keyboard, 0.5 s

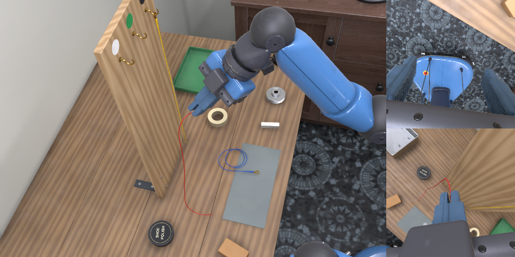R -67 667 496, -64 76 -10, -53 -34 77, 3. L 114 924 192, -2 100 2, -2 -2 100, 94. Base. Camera 1905, -10 83 55, 99 11 0

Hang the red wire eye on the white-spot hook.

R> a56 r94 s4 i5 q19 l1 x3
